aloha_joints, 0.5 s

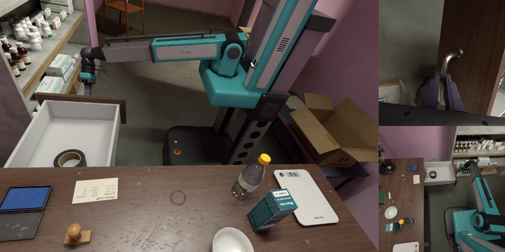R joints 11 74 226 36 -84 -17, 754 17 48, 0 59 -81, 2 81 59, 12. Torso joints 536. Camera 471 927 796, -24 -70 -67, -97 15 19
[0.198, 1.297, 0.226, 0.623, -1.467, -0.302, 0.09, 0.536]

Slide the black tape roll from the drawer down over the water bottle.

[0.206, 1.306, 0.224, 0.605, -1.475, -0.318, 0.26, 0.536]
